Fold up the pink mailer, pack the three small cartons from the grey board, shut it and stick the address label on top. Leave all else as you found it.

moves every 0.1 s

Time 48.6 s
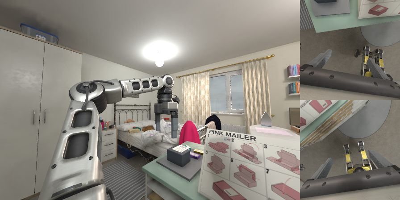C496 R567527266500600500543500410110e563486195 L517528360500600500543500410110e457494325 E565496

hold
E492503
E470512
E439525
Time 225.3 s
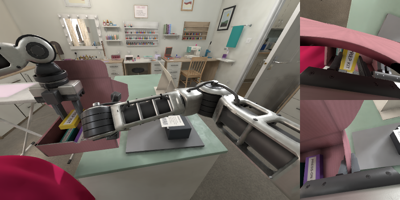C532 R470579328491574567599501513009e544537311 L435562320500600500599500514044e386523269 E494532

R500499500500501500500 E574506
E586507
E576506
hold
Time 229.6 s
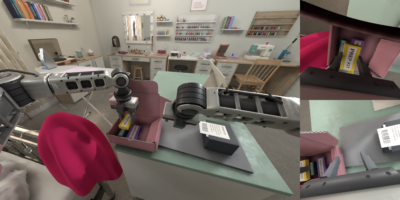C534 R527580328505587548597507476063e593537281 L473590338500600500597500476044e407533309 E516534

R483504503486497509500
R483503503486498509500e491502505
R484503503486498509500
R484503503486497509500
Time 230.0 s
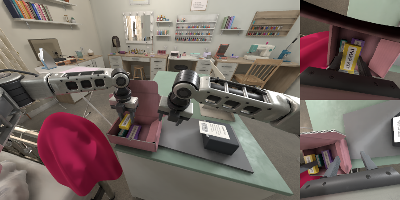C534 R520581329492595529596515477063e589539283 L473590338500600500597500476044e407533309 E516534

R484504502486497509500
R484503502486498509500
R484504503487498508503
R481514504491499502500
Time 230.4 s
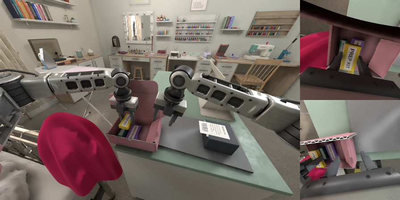C534 R513582330478597508595523477063e583542286 L473590338500600500597500476044e407533309 E516534

R480523505496500495500
R485524503499500494500
R493519502500500496500
R498516501500500497500
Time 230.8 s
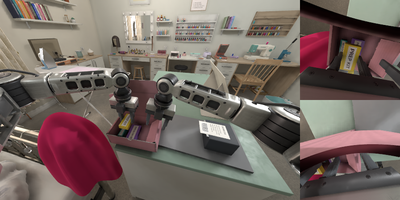C534 R507592332485599504596516476066e574545288 L473590338500600500597500476044e407533309 E516534

R498514501500500498494
R497510501500500499500
R495505501500500499500
R494502501
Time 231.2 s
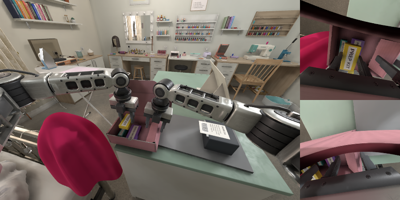C534 R505596332487599503596514476060e571547289 L473590338500600500597500476044e407533309 E516534

R495501501500500499500
R495501502
R494502502
hold
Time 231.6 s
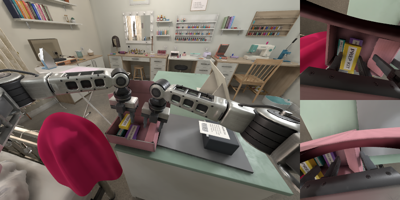C534 R503597333488599503596513476060e568547289 L473590338500600500597500476044e407533309 E516534

hold
hold
R498501501499500500503
R495503501
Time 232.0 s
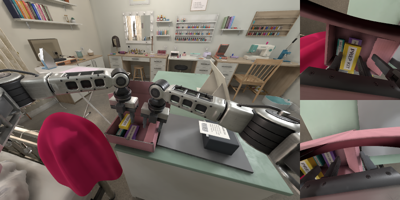C534 R502597333488599503596513476063e568547289 L473590338500600500597500476044e407533309 E516534

R495506501
R498508500
R502506500
R504502499
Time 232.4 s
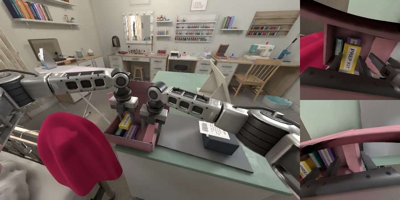C534 R501600333488599502596512476063e566548289 L473590338500600500597500476044e407533309 E516534

hold
hold
hold
L501512500
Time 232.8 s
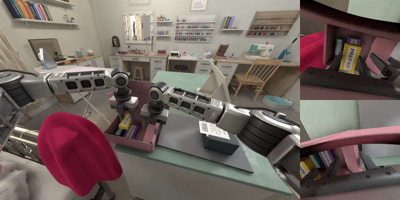C534 R502600333488599502596512476063e567548289 L473590338500600500597500476044e407533309 E516534

L503525500
L503531500
L504529499
L502522499
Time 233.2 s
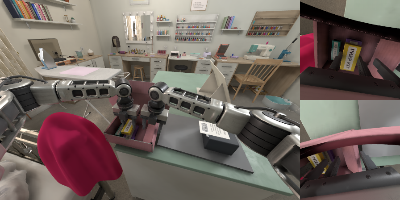C534 R502600333488599502596512476063e567548289 L475601338500600500597500476044e409537310 E516534

L500516500
L500512500
L500511500
L500506500
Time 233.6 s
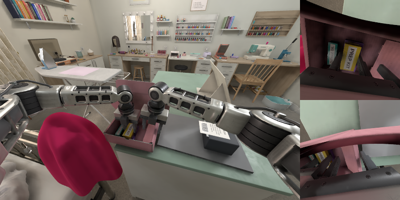C534 R502599333488599502596512476063e567548289 L475607338500600500597500476044e409540311 E516534

L500503500
hold
hold
R501506499500499498484e499499500
R503512497500499496475e497499501
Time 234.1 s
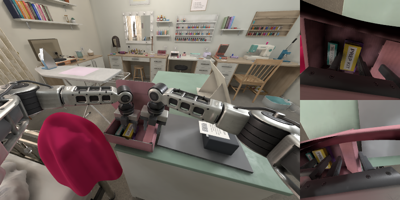C534 R503601332490599502597510477040e567548290 L475607338500600500597500476044e409540311 E516534

R504515497499499496500
R504515498499499497493
R506512499499500498500
R506509499499500497485
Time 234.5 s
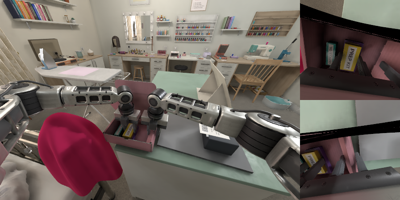C534 R505607331494600501597506477020e567550289 L475607338500600500597500476044e409540311 E516534

R507503499499500495500
R506499499500500493492
R505498501505501493484
R503498504512500495500
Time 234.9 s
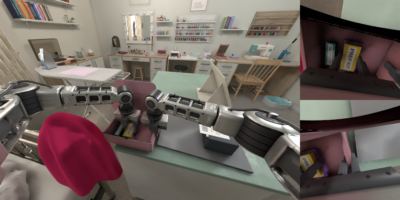C534 R506607331502600505597499477009e565549290 L475607338501600500597499476044e410540311 E516534

R503499506516500496500
R504499506518500495500
R504498506518500495500
R504498507518500495500
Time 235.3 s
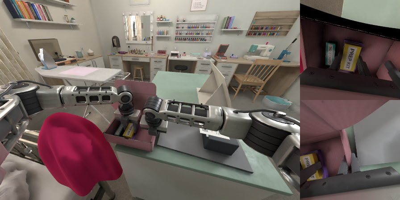C534 R507607333506596527597500478009e569548289 L475607339501600500597500476044e409540311 E516534

R504498507519501495500e502493501
R504498507519501495500
R504497507519501495500
R504497508519501495500
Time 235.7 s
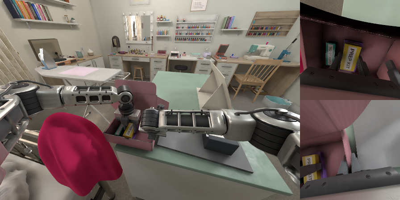C534 R507606334511586549598500479009e570546289 L475607339501600501597500476044e409540311 E516534

R504497508519502495500
R504497507518502496500
R503500506513502497500
R503503504
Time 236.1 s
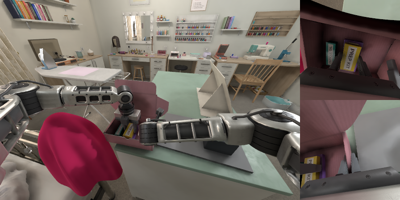C534 R507606336513576564598500479009e569546289 L475607339500600500597500476044e409540311 E516534

R505506503
R507509502
R509512501
R511515501
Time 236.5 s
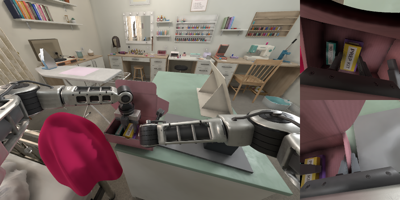C534 R508606336514574565598501479009e570547290 L475607339501600500597499476044e410540311 E516534

hold
R511516500
hold
hold
R511517500499502499508
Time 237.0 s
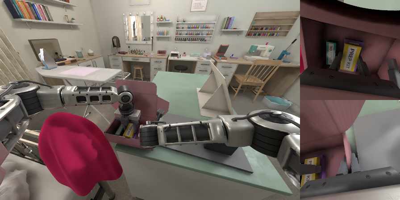C534 R508606336514574566598501479009e570547290 L475607339500600500597500476044e410540311 E516534

R511518500
R507516501500501500508
R506514501e501503499
R506514501500501499500
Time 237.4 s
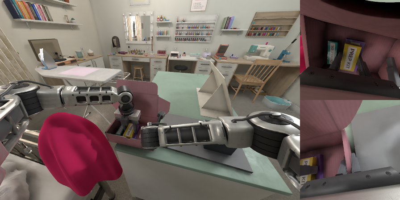C534 R509609336514575565597501478010e570548289 L475608339501600500597500476044e410540311 E516534

R506515502
R505517502
R505519502
hold
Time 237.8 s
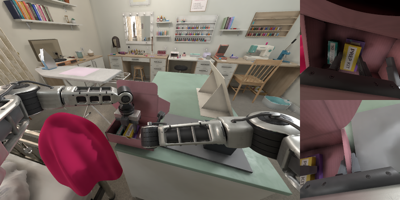C534 R509609336514576563598501478010e570548290 L475608339500600500597500476044e410540311 E516534

hold
hold
R505517503503501496510
R506517503502501494508
R506517503502501493500
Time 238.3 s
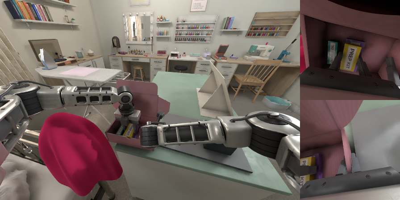C534 R509609336515576563598499478010e569548290 L475608339500600500597500476044e410540311 E516534

R506517503502501493500
hold
hold
R505516503
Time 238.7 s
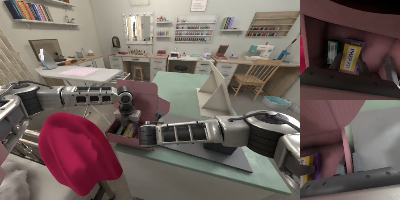C534 R509609336518577562598495479018e568548290 L475608339500600500597500476044e410540311 E516534

R505516503
hold
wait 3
R502512504504501499503
R500507504505501501500
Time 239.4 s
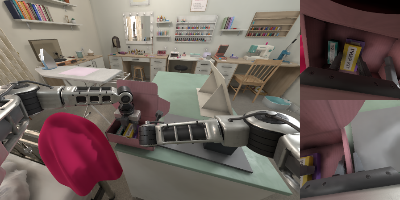C534 R509609335517577562598495478021e568548290 L475608339500600500597500476044e409540311 E516534

R498503505505501503500
R497498505505501503508
R497493504
R498489503e497492502
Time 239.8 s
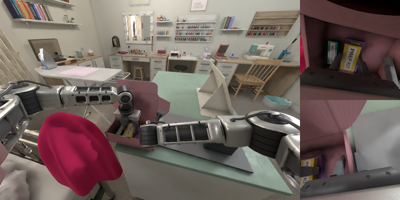C534 R508607336515575564597500477029e569548289 L475607338500600500597500476044e409540311 E516534

R499491501
hold
hold
hold
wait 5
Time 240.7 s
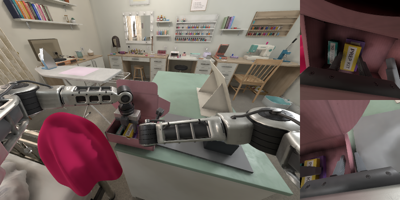C534 R508605336516574565597500477029e568546290 L475607338500600500597500476044e409540311 E516534

R500488500500500501507
R500474500
R500468501
R503469500500500499524e503480501
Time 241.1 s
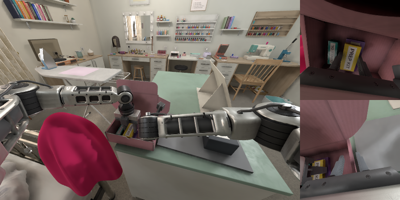C534 R508596336515574565597501477036e570542290 L475607338500600500597500476044e409540311 E516534

R516473495
R530477491
R538480489
R538481489
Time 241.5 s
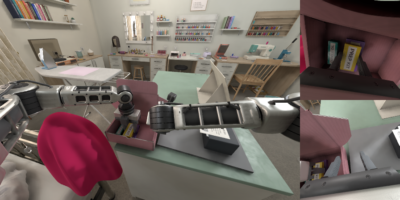C534 R519585333515574565597500478060e581534287 L475607338500600500597500476044e409540311 E516534

R538480489e536487483
R536481490e535485481
R522489494
R507498498
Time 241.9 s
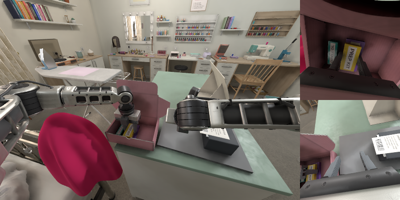C534 R532578329515574566597500478060e595530280 L475607339500600500597500476044e409540311 E516534

hold
hold
L505493501500499500500
L511485502500498500500
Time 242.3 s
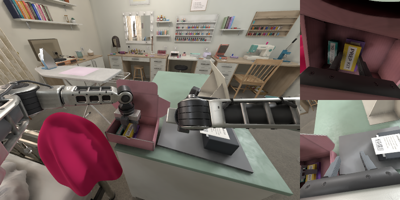C534 R533578329515574565597500477060e595530280 L476606338500600500597500477044e410540311 E516534

R500500500 L520486501
L526494499
L530499498e525499512
L529501498e525497511
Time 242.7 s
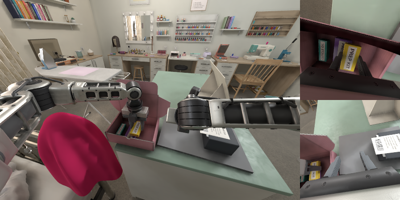C534 R533578329516574565597500477060e595530280 L486603338500600500598500478044e418539315 E516534

L525506497e521503508
L519512497e518506506
L511519498
L503522500500500500510
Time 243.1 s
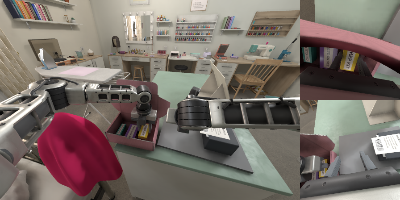C534 R533578329515574565597500477060e595530280 L494608337500600500598500478044e426541318 E516534

L500516500500500500509
hold
hold
hold
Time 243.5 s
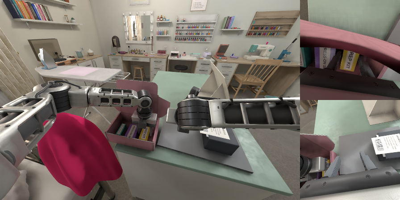C534 R533578329515574565597500477060e595530280 L494612337500600500598500478053e426543318 E516534

hold
L500488500
L497477500500500500508
L482481501
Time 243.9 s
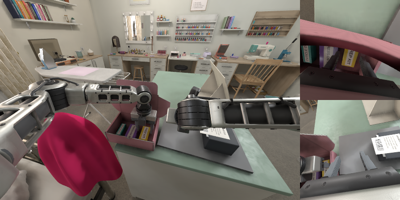C534 R533578329515574565597500477060e595530280 L493606337500600500597500478061e425541318 E516534

L467492501
L459496502
L461497502
L476498501
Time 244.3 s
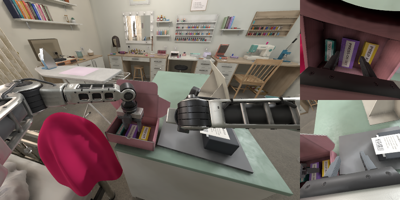C534 R533578329515574565597500477060e595530280 L477604338500600500598500478061e412539312 E516534

hold
hold
hold
L499507500
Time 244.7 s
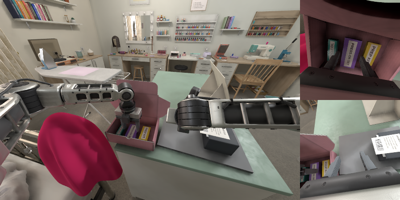C534 R533578329515574565597500477060e595530280 L477604338500600500598500478061e410539311 E516534

L499514500
L499517500
L500515500e502503501
L500509500
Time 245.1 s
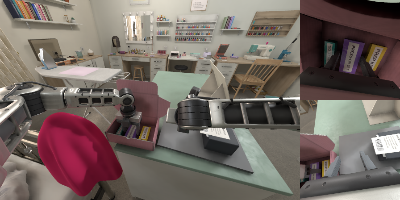C534 R533578329515574565597500477060e595530280 L476611338500600500598500478061e411541311 E516534

L500503500
hold
L500500500500500500488
hold
